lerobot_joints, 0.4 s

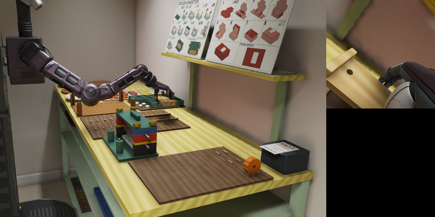R joints 47 28 -17 76 21 -70 17, 667 -286 112, 20 -3 -98, 97 -15 20, 55, tips 12 5 104, 20 73 105, 5 73 105, -8 34 49, -18 34 44. Torso joints 691. Base. Camera 19 -1678 486, 40 88 -26, 91 -41 3
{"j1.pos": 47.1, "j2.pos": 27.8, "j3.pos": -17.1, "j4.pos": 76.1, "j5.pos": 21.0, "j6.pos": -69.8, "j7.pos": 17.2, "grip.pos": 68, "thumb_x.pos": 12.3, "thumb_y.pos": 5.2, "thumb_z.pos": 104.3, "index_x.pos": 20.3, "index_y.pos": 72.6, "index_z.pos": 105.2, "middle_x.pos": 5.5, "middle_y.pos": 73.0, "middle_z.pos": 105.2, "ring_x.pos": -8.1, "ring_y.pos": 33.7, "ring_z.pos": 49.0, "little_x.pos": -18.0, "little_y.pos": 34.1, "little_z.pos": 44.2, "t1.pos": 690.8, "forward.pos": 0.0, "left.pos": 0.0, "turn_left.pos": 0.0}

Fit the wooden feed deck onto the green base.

{"j1.pos": 44.8, "j2.pos": 46.5, "j3.pos": -19.0, "j4.pos": 94.7, "j5.pos": 36.4, "j6.pos": -75.8, "j7.pos": 23.6, "grip.pos": 50, "thumb_x.pos": 13.3, "thumb_y.pos": 25.8, "thumb_z.pos": 102.8, "index_x.pos": 19.7, "index_y.pos": 62.3, "index_z.pos": 104.5, "middle_x.pos": 5.0, "middle_y.pos": 61.5, "middle_z.pos": 103.2, "ring_x.pos": -8.2, "ring_y.pos": 34.2, "ring_z.pos": 48.0, "little_x.pos": -17.7, "little_y.pos": 34.2, "little_z.pos": 43.9, "t1.pos": 691.6, "forward.pos": 0.0, "left.pos": 0.0, "turn_left.pos": 0.0}
